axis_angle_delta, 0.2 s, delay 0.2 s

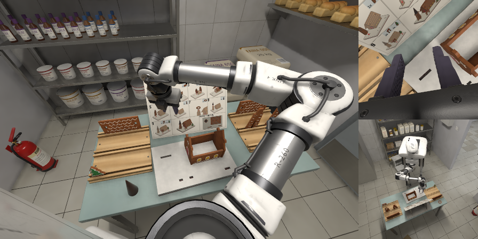R 641 200 233, 33 -6 -94, 3 -100 7, 40. Base. Head 19 47. Camera 246 26 638, 64 22 -73, 32 -95 0

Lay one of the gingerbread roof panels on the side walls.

position: 1.3 9.9 -0.2; rotation: -0.13 -0.32 -0.94 18.2
base: 0.0 0.0 0.0
